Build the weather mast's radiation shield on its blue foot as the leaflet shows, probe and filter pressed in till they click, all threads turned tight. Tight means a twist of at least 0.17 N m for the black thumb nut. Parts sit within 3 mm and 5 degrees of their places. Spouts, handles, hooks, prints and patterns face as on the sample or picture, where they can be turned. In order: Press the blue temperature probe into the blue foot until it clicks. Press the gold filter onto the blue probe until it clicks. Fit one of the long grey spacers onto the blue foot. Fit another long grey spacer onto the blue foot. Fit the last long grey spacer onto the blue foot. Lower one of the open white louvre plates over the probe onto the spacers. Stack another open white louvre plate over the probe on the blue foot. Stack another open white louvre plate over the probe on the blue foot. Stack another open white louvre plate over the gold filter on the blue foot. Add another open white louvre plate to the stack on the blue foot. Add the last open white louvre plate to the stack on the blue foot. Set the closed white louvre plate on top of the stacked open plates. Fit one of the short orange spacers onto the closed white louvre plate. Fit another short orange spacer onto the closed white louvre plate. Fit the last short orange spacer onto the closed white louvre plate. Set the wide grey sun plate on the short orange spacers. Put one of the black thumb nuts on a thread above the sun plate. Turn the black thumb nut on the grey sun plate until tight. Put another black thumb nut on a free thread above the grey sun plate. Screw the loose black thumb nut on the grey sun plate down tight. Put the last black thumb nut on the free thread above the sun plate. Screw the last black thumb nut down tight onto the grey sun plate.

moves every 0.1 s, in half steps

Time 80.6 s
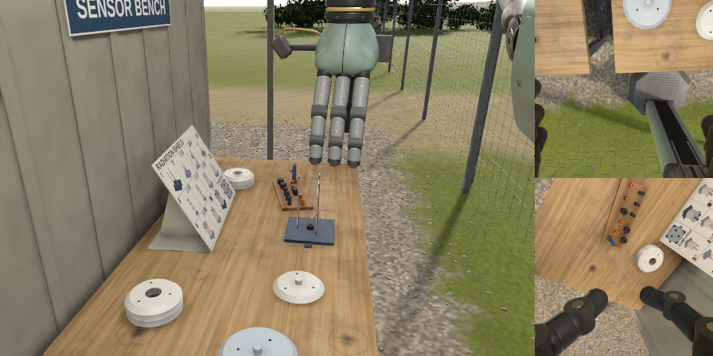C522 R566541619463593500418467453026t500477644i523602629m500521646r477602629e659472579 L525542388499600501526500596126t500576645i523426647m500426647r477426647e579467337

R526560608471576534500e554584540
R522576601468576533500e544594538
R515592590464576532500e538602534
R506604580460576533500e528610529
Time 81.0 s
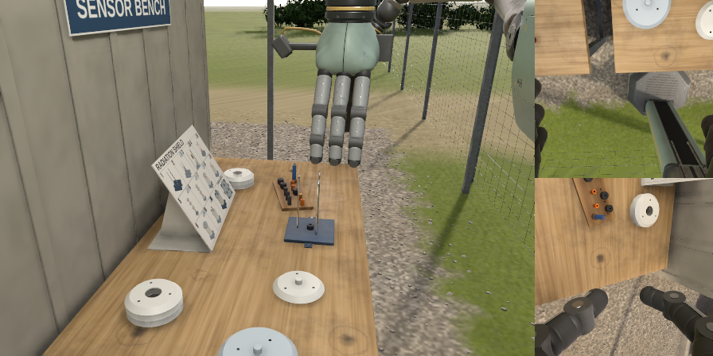C522 R570557642443582506419443513026t500477644i523602629m500521646r477602629e669491587 L525542388499600501527500596126t500576645i523426647m500426647r477426647e579467337

R495612563457572533500e515616524
R483618544455568531500e505614517
R469620525454564530500
R454618508453560528500
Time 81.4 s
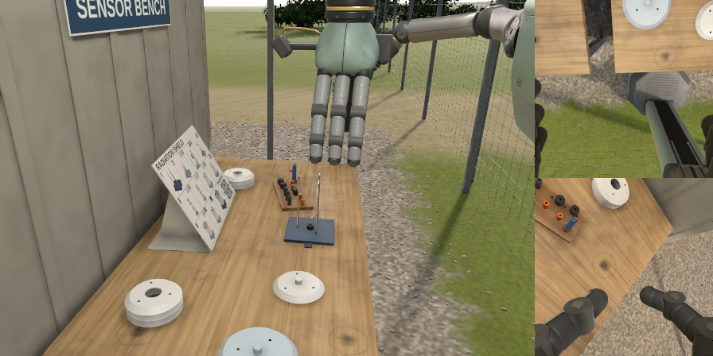C522 R566583653430571513454443568026t500477644i523602629m500521646r477602629e671515591 L525542389499600501527500596126t500576645i523426647m500426647r477426647e579467337

R444614494454556527500e467604502
R436602482457548524500e461588495
R428588470462542523500e454580493
R425580460463538522500e448576490
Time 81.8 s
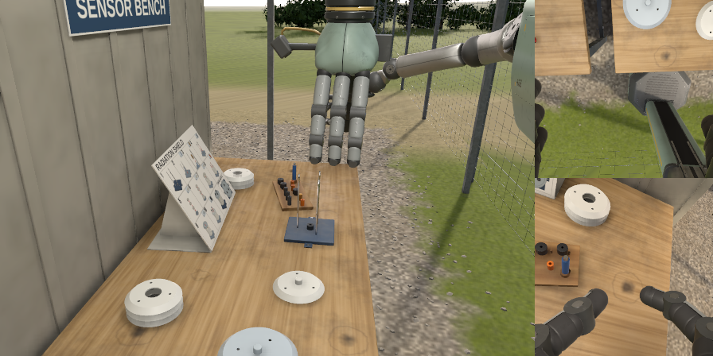C522 R552607650424562518494466594026t500477644i523602629m500521646r477602629e662536590 L525542388499600501527500596126t500576645i523426647m500426647r477426647e579467337

R428564457466532519500e451560487
R430550457469528516500e450552485
R435540456474524515500e453546486
R444530461479518513500e458534486
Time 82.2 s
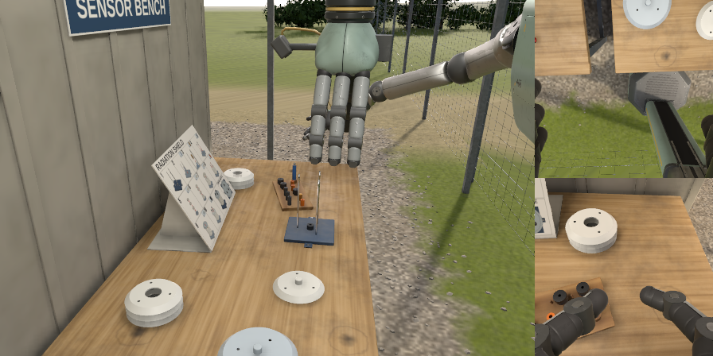C522 R536619641421557521518489598026t500477644i523602629m500521646r477602629e652547587 L525542388499600501527500596126t500576645i523426647m500426647r477426647e579467337

R455520467485514510500e465526488
R466512474488510508500e472520490
R481506482493506504500
R492500491
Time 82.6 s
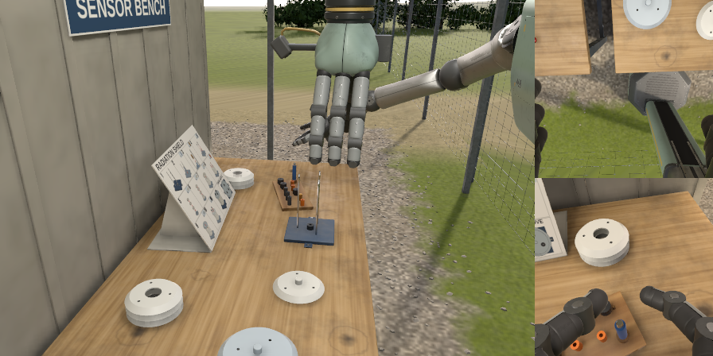C522 R527623636419555522526500597026t500477644i523602629m500521646r477602629e647551585 L525542388499600501527500596126t500576645i523426647m500426647r477426647e579467337

L503498497
R503496497
hold
hold
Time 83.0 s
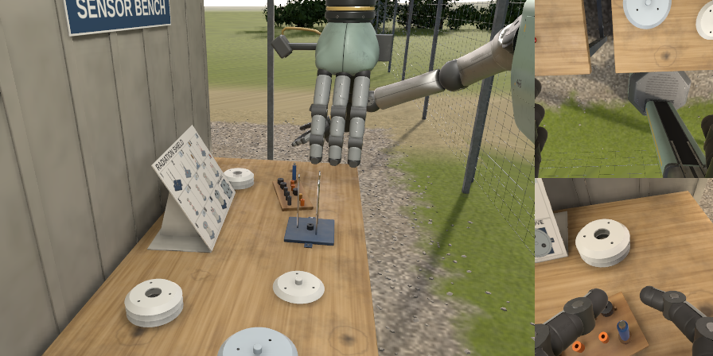C522 R527623636419555522526500597026t500477644i523602629m500521646r477602629e647551585 L525542388499600501527500596126t500576645i523426647m500426647r477426647e579467337

hold
hold
R500496497
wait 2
R503496497
R503492497
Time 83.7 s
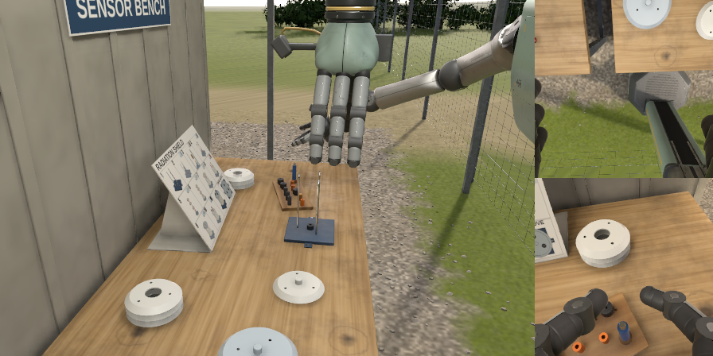C522 R527622635419555522526500597026t500477644i523602629m500521646r477602629e647551585 L525542388499600501527500596126t500576645i523426647m500426647r477426647e579467337

hold
R502514499e489524488
R500542497498500501500e477546477
R503564495e472548474
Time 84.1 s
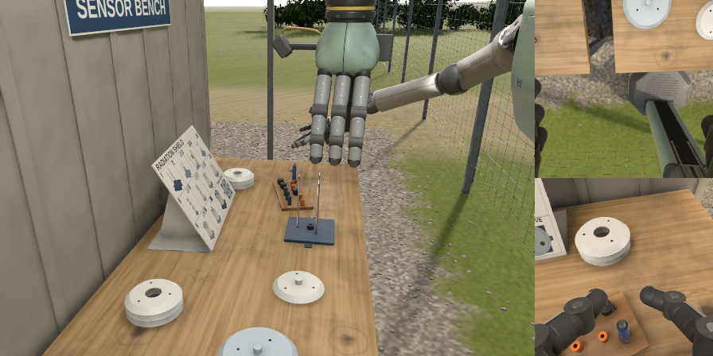C522 R527626635419555521526500597026t500477644i523602629m500521646r477602629e646555583 L525542388499600501527500596126t500576645i523426647m500426647r477426647e579467337

R503562497
R503546497
R503526497
R504508499
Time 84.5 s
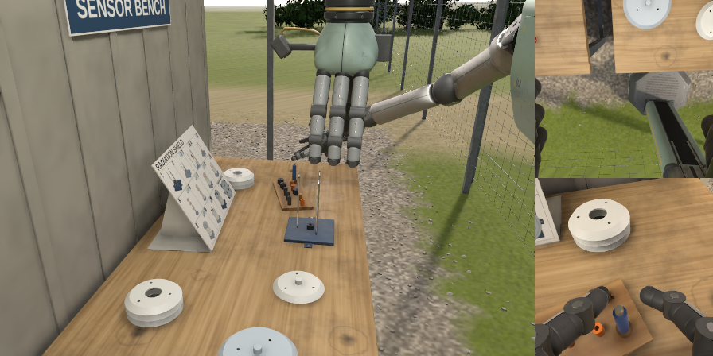C522 R527637635419554521526501597026t500477644i523602629m500521646r477602629e641561579 L525542388499600500527500596126t500576645i523426647m500426647r477426647e579467337

R503500497
hold
hold
R502508493
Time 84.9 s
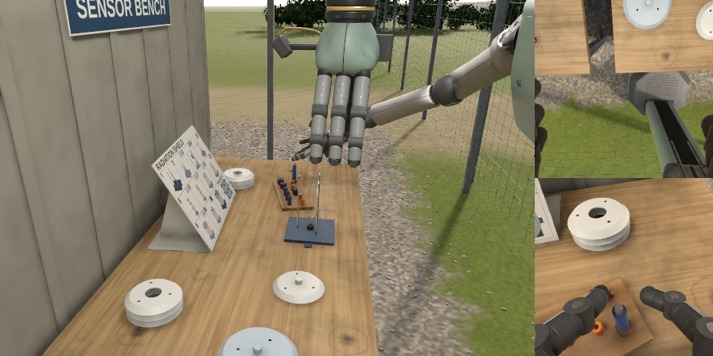C522 R527637635419554521526501597026t500477644i523602629m500521646r477602629e641562579 L525542388499600501527500596126t500576645i523426647m500426647r477426647e579467337

R502520487502502499500
R504528486
R503528492
R502524496
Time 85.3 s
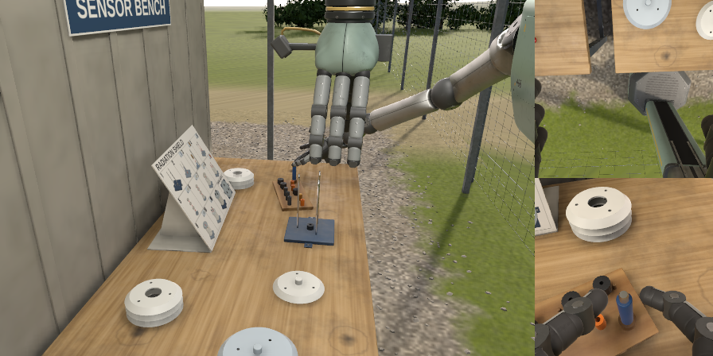C522 R528643633419555522527500596026t500477644i523602629m500521646r477602629e639565577 L525542388499600501527500596126t500576645i523426647m500426647r477426647e579467337

R502514499
R503506497
R503500497
hold
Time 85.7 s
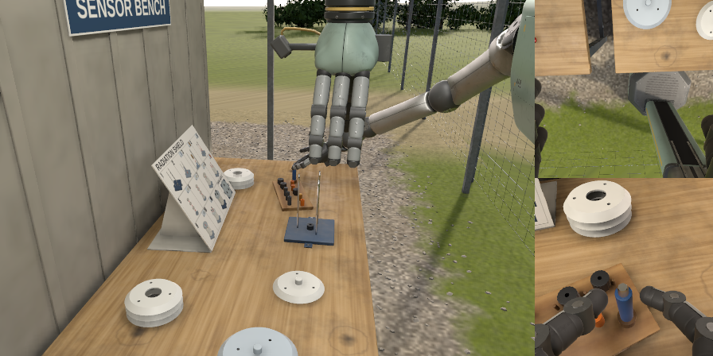C522 R527646633419555522527500596026t500477644i523602629m500521646r477602629e638566576 L525542388499600501527500596126t500576645i523426647m500426647r477426647e579467337

hold
R502500499m500499501
R502504499500498500500t500504501m500496501
Rt500507500m500492500
